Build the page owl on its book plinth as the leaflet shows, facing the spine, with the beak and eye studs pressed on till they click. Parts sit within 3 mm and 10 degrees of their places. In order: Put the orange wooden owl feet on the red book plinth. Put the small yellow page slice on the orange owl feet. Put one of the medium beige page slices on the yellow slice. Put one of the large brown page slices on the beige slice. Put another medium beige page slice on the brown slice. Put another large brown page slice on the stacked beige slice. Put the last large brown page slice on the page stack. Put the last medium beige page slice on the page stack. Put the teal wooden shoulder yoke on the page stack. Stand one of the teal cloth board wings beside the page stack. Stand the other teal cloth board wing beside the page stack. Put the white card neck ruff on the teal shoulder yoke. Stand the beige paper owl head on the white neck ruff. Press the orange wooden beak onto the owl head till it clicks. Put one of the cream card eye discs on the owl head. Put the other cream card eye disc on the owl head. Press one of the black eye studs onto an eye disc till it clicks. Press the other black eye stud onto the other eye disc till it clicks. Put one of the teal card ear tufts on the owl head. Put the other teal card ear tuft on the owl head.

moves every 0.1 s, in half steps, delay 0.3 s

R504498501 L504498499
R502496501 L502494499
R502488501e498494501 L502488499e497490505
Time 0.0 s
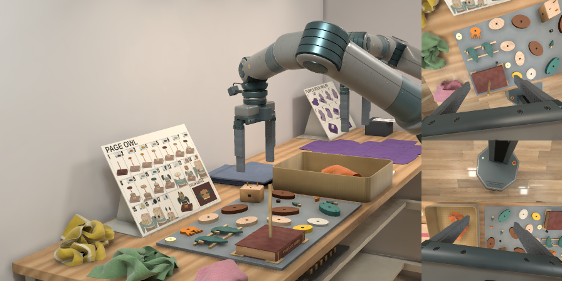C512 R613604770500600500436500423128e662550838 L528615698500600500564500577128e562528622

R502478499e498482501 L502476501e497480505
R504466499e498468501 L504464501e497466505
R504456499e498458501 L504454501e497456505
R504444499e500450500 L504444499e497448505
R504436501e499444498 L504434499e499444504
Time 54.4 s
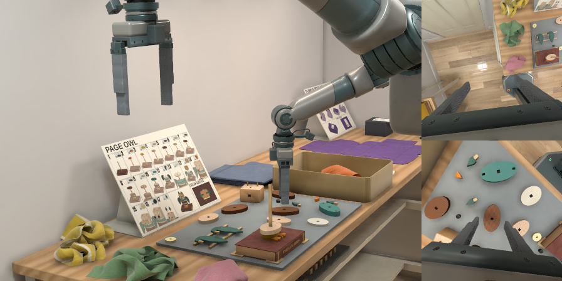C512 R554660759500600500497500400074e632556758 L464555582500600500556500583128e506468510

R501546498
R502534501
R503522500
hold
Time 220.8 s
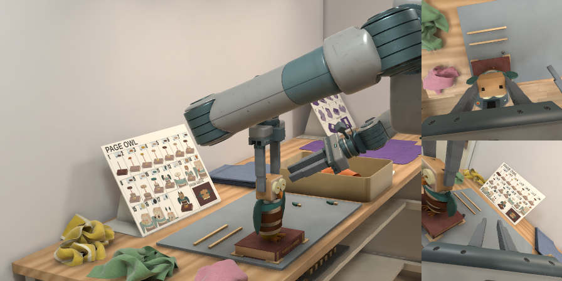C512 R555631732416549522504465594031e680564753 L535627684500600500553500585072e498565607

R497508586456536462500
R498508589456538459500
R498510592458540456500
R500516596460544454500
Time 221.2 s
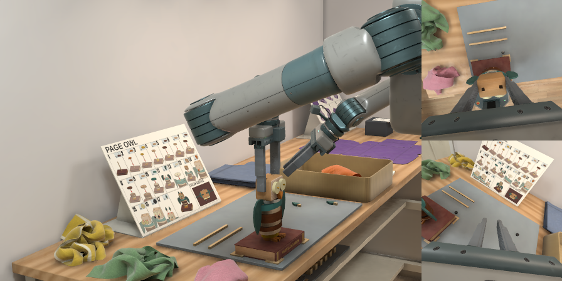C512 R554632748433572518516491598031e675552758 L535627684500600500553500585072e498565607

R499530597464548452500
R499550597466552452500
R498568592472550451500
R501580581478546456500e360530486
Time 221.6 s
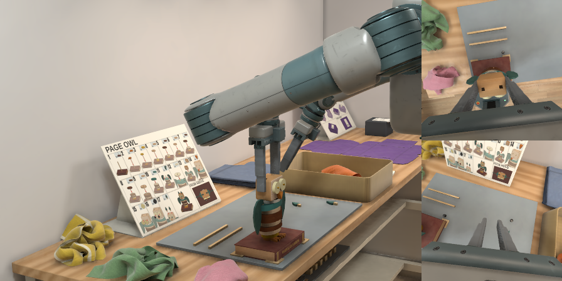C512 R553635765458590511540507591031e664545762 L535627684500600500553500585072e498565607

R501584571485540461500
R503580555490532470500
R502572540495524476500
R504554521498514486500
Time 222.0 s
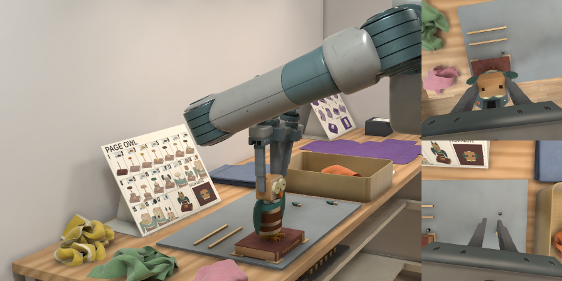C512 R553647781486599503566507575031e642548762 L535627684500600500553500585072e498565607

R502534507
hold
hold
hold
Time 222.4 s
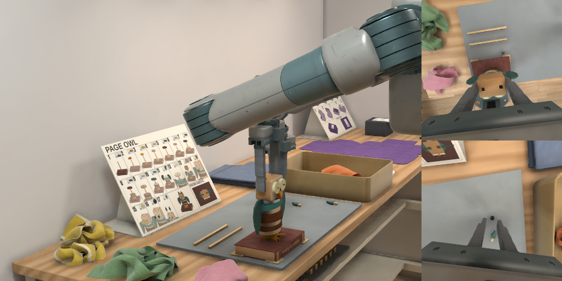C512 R552659788500600499576501565031e625555757 L535627684500600500553500585072e498565607

R502502497
R502506497
R502520497
R501532496
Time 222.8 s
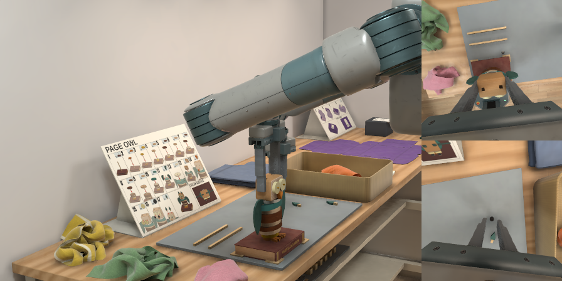C512 R553660788500600500576500565031e624556757 L535627684500600500553500585072e498565607

R501542496
R501542496
R500530497
R502518497
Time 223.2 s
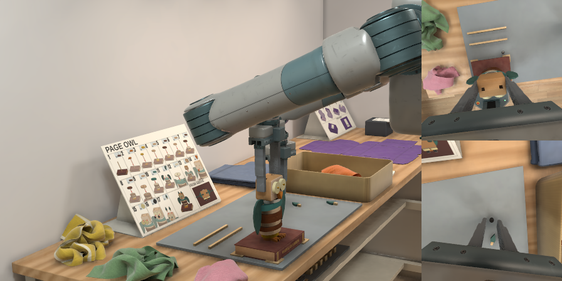C512 R553664788500600500576500565031e623558756 L535627684500600500553500585072e498565607

R501506498
R502500497501500498470
hold
R501498496
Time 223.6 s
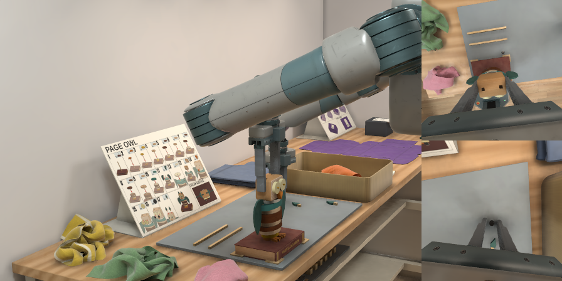C512 R553670788500600500576500565031e620562753 L535627684500600500553500585072e498565607

hold
hold
R501492496
R501484496
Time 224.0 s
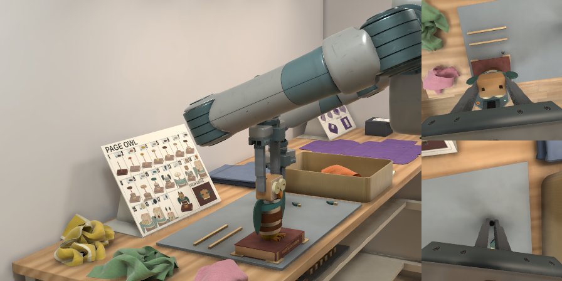C512 R553670788500600500576500565014e620562753 L535627684500600500553500585072e498565607

R501464498
R500446497
R500438493502500504500
R505444484504500505500e534464521
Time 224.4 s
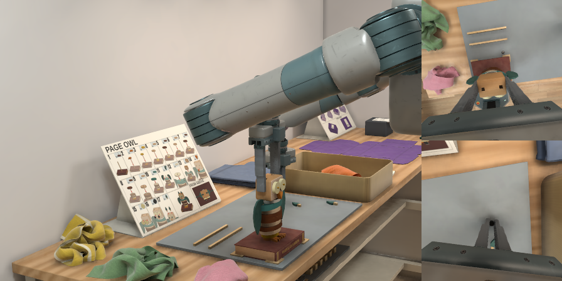C512 R553669788501600500576499565014e620562753 L535627684500600500553500585072e498565607

R506454466507498513500
R507462448514496521500
R510464427520492530500
R512462416523490535500
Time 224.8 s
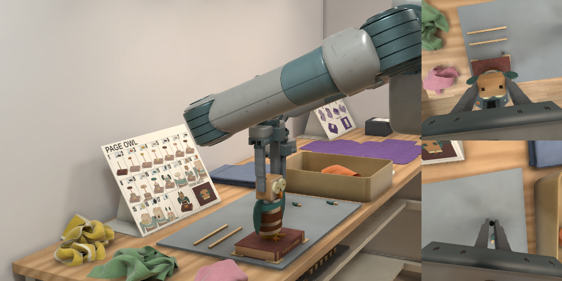C512 R553660787498600502576500565014e625557757 L535627684500600500553500585072e498565607

R513458404524490538500
R513456394527490541500
R512452389530490543500
R512450389532490544500
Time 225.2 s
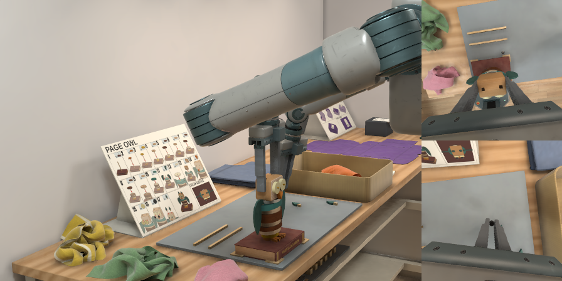C512 R555654776481597514573504569014e642551761 L535627684500600500553500585072e498565607

R512448389532490544500
R512446389532490544500
R514446390534490544500
R514444390537492544500
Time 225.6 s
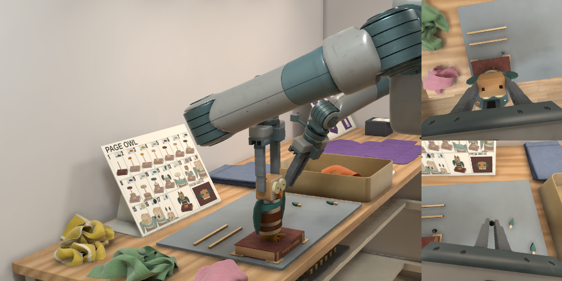C512 R557646758457585529567509574014e659552761 L535627684500600500553500585072e498565607

R515446388537492544500
R516446387537494544500
R516450384537494544500
R512456379538496542500
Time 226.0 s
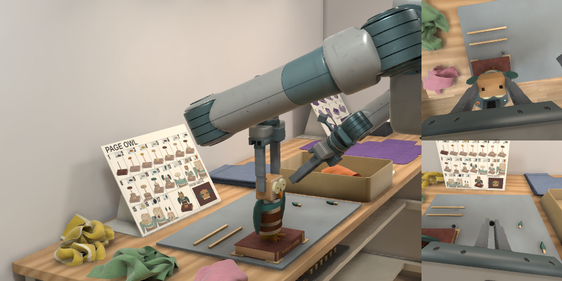C512 R560637739435565541560510579014e668561757 L535627684500600500553500585072e498565607

R502464363538498542500e458632423
R487474346538498542500e437646401
R468482335538498539500e417648384
R452486335534500534500e408636374
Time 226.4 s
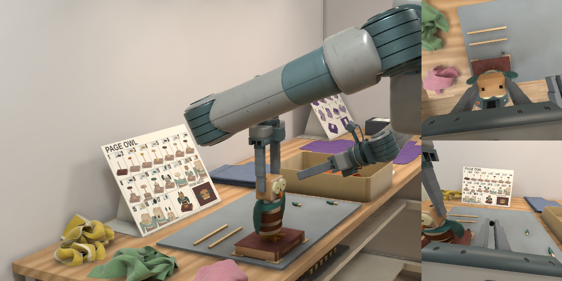C512 R562629719421537549555507583014e668577749 L535627684500600500553500585072e498565607

R444488359526500525500e411604389
R442490395515500517500e422570415
R453494434e443538449
R470498464503498502500
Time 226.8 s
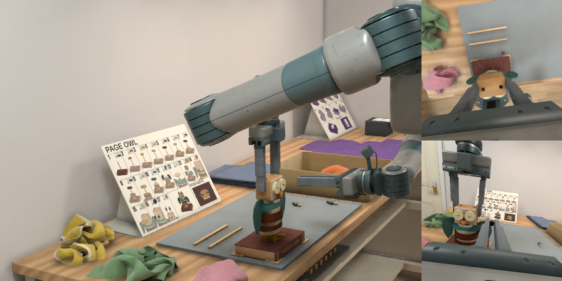C512 R556625692416507553553501585014e656602731 L535627684500600500553500585072e498565607

R485498483
hold
R500498497500500500500
hold
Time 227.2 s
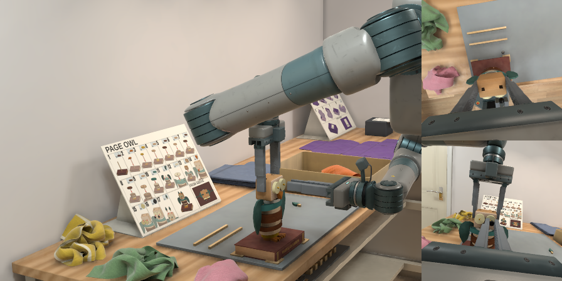C512 R549625681415500553553500585014e645612719 L535627684500600500553500585072e498565608

hold
hold
hold
hold
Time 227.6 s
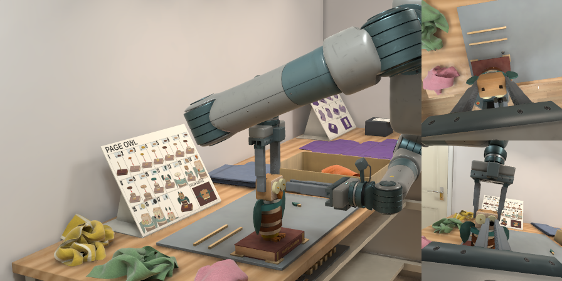C512 R548625681415500553553500585014e645612718 L535627684500600500553500585072e498565607

R496498499
R490498503
R489498504
R489498504
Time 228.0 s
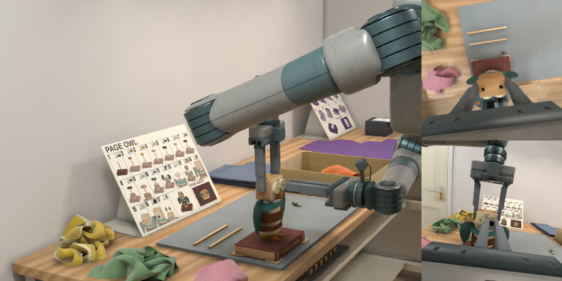C512 R548625681415500553553500585014e645612718 L535627684500600500553500585072e498565607

R493498502
R493498502
hold
R497498500
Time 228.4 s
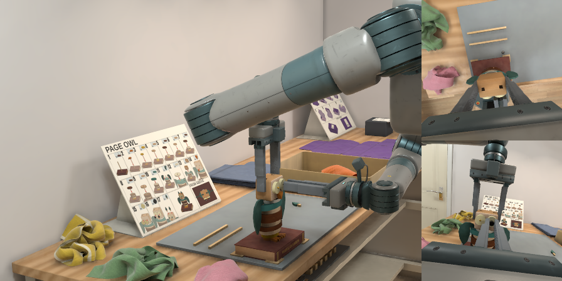C512 R547625682415500553553500585014e644611719 L535627684500600500553500585072e498565607

hold
R500498497
hold
hold
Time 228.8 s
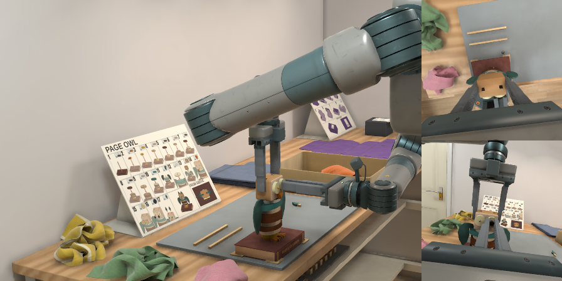C512 R546625682415500553553500585014e644611719 L535627684500600500553500585072e498565607

R498498499 L504498495
R494498501
R492498504 L505498494
R492498504 L505498494500500500500
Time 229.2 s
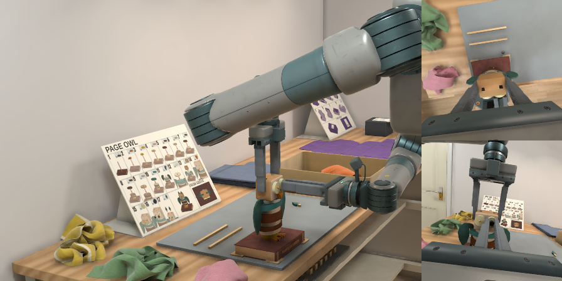C512 R546625682415500553553500585014e644611719 L535627684500600500553500585072e498565607

R489498504 L508498493
R489498504
R489498504 L509498492
hold
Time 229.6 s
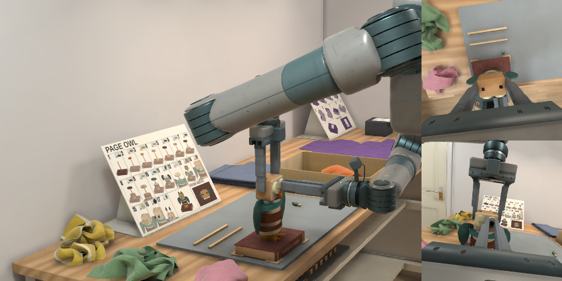C512 R545625683415500553553500585014e643611719 L535627684500600500552500585072e498566607

hold
R494498501 L506498495
R498496499 L504498495
R502498497 L502498497
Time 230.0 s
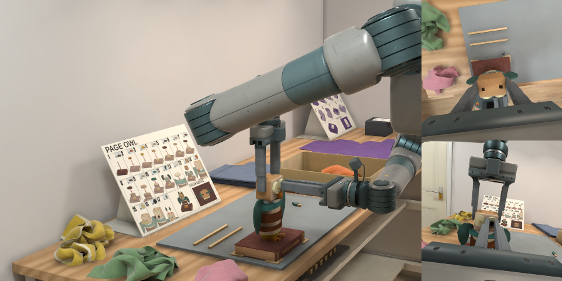C512 R545625683415500553553500585014e643611719 L535627684499600501552500586072e498566607

R504498495 L500498497
R505498494
L500498497
hold
